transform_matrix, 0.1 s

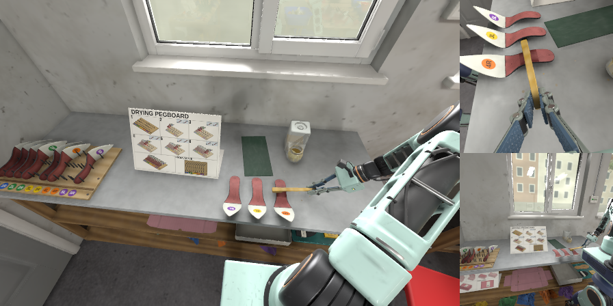R 447 -170 47, 3 65 -76, 100 5 9, 13. Base. Head 6 49. Camera -2 143 762, 66 7 -75, 10 -99 0
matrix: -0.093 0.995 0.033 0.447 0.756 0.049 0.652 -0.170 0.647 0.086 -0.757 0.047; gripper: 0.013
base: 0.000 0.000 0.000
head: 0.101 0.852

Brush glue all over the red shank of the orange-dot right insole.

matrix: -0.093 0.995 0.033 0.448 0.756 0.049 0.652 -0.186 0.647 0.086 -0.757 0.046; gripper: 0.009
head: 0.098 0.850
